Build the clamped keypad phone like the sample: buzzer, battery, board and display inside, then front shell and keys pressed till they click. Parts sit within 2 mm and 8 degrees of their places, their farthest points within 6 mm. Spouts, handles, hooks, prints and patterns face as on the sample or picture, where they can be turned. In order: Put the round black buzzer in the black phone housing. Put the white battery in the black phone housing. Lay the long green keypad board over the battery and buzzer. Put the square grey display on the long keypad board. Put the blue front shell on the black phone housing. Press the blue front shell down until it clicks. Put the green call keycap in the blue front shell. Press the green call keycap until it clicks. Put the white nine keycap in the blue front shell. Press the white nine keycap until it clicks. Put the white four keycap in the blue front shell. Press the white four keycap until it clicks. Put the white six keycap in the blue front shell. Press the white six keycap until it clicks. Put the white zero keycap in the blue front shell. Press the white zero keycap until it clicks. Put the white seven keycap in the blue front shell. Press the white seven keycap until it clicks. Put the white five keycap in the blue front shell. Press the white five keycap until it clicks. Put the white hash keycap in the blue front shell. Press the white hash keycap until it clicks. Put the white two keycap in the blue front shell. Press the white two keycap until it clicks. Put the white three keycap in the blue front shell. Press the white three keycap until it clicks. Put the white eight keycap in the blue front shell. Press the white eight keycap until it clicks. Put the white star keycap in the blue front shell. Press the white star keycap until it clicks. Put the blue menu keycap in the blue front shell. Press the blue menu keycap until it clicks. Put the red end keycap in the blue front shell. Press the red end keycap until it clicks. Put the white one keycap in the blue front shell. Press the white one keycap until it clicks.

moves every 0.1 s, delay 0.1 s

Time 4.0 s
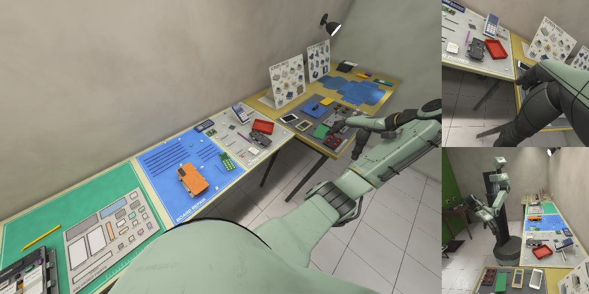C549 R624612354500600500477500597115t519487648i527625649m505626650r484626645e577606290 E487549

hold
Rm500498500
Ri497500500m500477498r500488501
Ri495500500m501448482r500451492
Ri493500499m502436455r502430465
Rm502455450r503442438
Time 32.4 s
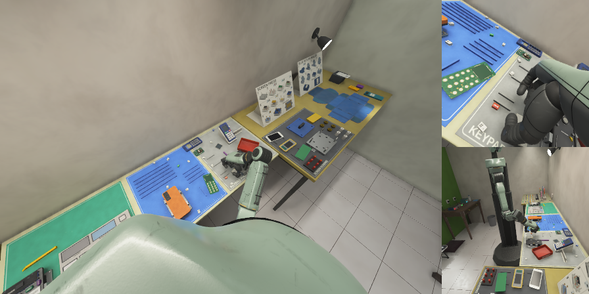C552 R516690358492599492429500570030t522522631i521591632m508552590r487549580e517662269 E540552

R522512505508500492500
R513509503505500495500
R506506501503500497500
hold
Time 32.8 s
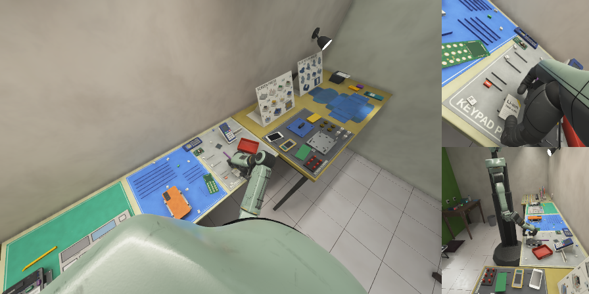C552 R523695360500600500429500570032t521521631i521592633m508552590r487549580e517662266 E540552

R500501500
hold
hold
R500504500
R500508500
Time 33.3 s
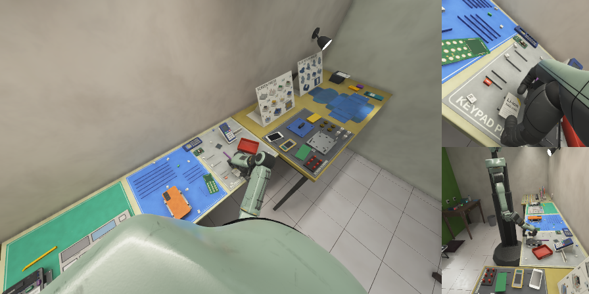C552 R523696360500600500429500570032t521521631i521592633m508552590r487549580e517662265 E540552

R500509500
R500506500
R500503500
hold
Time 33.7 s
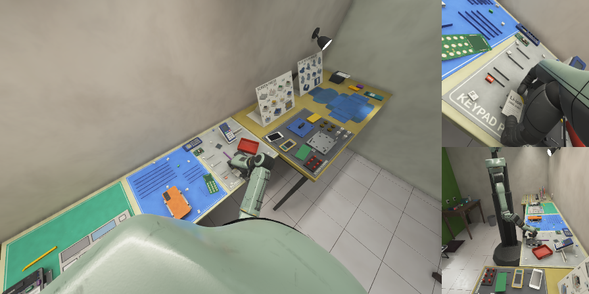C552 R523698360500600500429500570032t521521631i521592633m508552590r487549580e517663265 E540552

R500501500
Rt501502498i501498498
Rt501505498i501495498
Ri501495498
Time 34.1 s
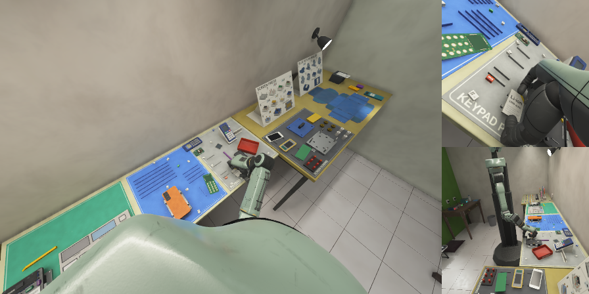C552 R523699360500600500429500570029t522523629i522590631m508552590r487549580e517663265 E540552

Rt499501500i500499500
Rt499503500i500497500m500500498r500500498
R500500500499500500500m500500496r500500496
Ri500497499
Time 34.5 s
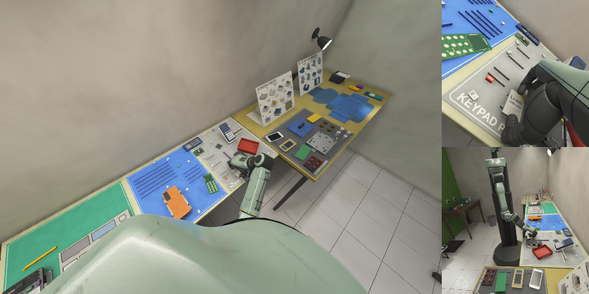C552 R523698360500600500429500570029t521523630i522589631m508552588r487549578e517662265 E540552

R500497500t501503499m500500496r500500496
R500493500t501504499i501496499m500500496
R502490503t501505499m500500496r500501497
R506488507500501500500i500495499m500500496r500501497
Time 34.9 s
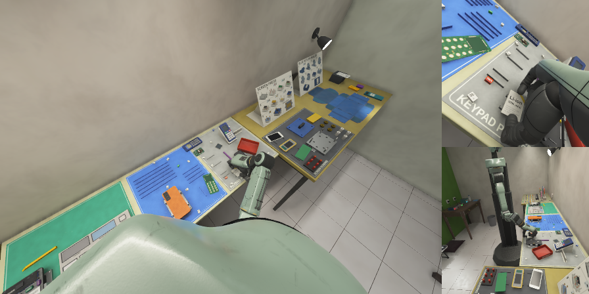C552 R523696360500600500429500570029t522523630i522589631m508552582r487549573e517662266 E540552

R513486513500503500500t500506499i500494499m500500497r500501497
R519485519500504500500i501493498m500501497r500501497
R524485524500504500500t500507498m500501497r500501497
R526488526500504500500
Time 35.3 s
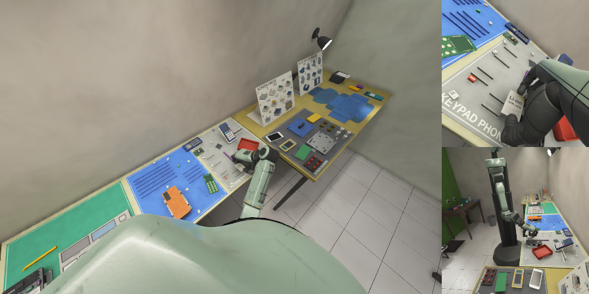C552 R531690368500600500432500574029t522523630i522589631m508553578r487551569e522659275 E540552

R523497523500504500500
R518506518501504499500m500501498r500501499
R512508511
R506507506
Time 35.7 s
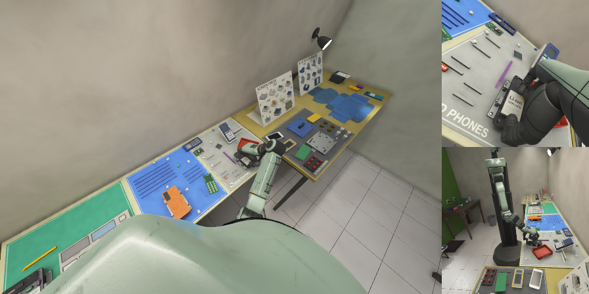C552 R539691376500600500436500577029t522523630i522589631m508554576r486552568e526656281 E540552

R502504503500501500500
hold
hold
R501501500496500506500
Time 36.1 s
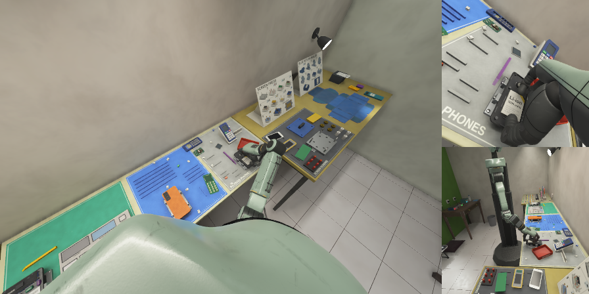C552 R539692377499600499437500577029t522523630i522589631m508554576r486552568e527655282 E540552

R502501500492500511500
R502502501494500508500
R501503500
R499502499
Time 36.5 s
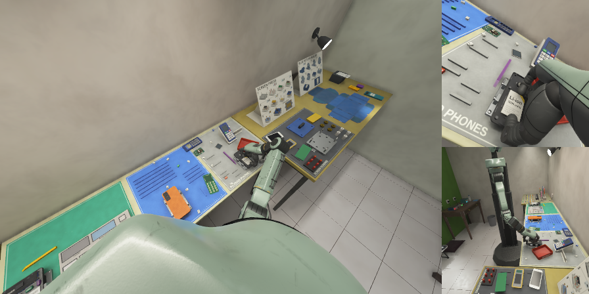C552 R539693376489599491437500577029t522523630i522589631m508554576r486552568e530652286 E540552

R499501499
R500503500
hold
R500502500
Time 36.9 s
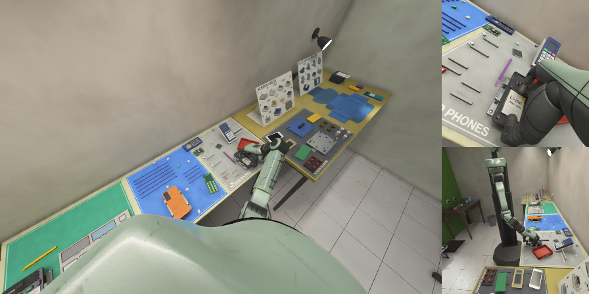C552 R539693377489599492437500577030t522523630i522589631m508554576r486552568e530653286 E540552

R500502500
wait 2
R500500500501500499500
R500498500502500497500
R500496500503500497500
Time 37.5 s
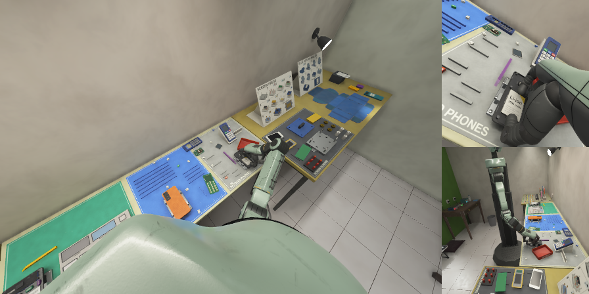C552 R539693377491599493437499577030t522523630i522589631m508554576r486552568e529653285 E540552

R499496499502500497500
R500499499501500498500
R500502500
hold
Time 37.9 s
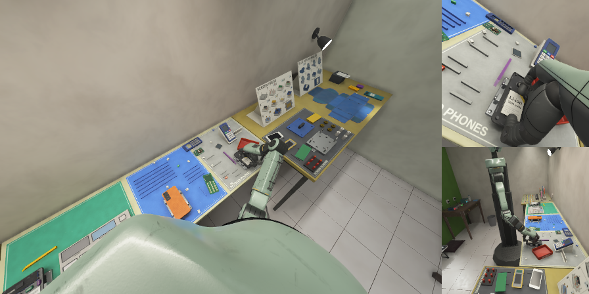C552 R539692377494600496437500577030t522523630i522589631m508554576r486552568e528654284 E540552

R500502500
R500503500
R500503500
hold
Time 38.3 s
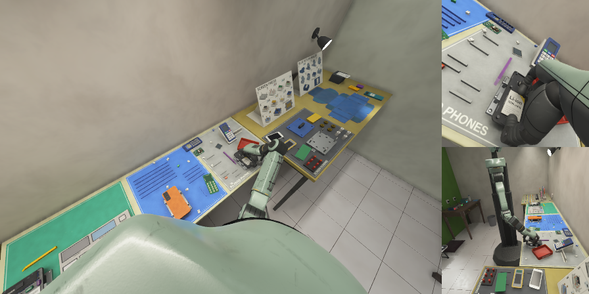C552 R539693377494600496437500577030t522523630i522589631m508554576r486552568e528654284 E540552

hold
Rt500504499i500497499
Rt500501500i500499500
R500499500t500499501i500501501
R500495500
R495491498500501500500
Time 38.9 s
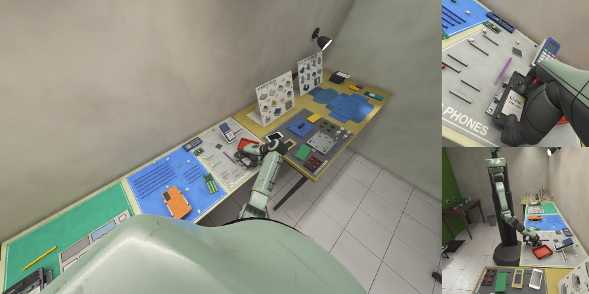C552 R539693377494600496437500577031t522523631i522590632m508554576r486552568e528654284 E540552

R487488494500502500500m500499506r500498505
R476490489499503500500m500498514r500497512
R467494485499504500500t500503499i500498499m500498511r500497510
R460499482499505500500t500501498i500499498m500500507r500499506
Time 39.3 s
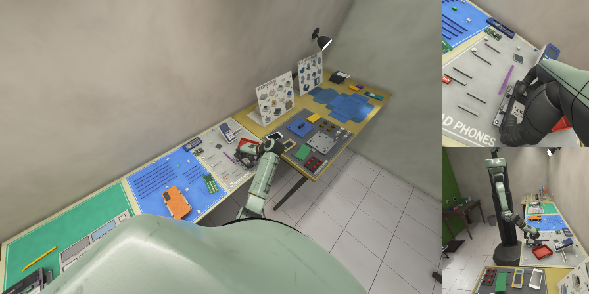C552 R528688371494600495441501581028t522524630i522589632m508552588r487548579e523657278 E540552

R456503480499505501500t500501500i500499500
R454504479499505501500t500503499i500497499m500500499r500501498
R454505479498505501500t500500499i500500499m500500501r500500501
R454505479498505501500i500501499r500500501
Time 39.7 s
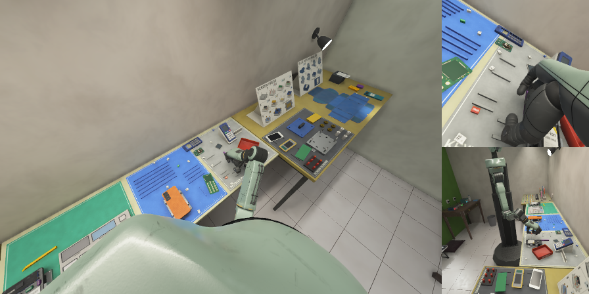C552 R510690363494600494447502585025t522525629i522587630m508552588r487549578e513663266 E540552

R454505479499506501500
R456505480499506501500
R458506481499505501500
R465507484499504501500
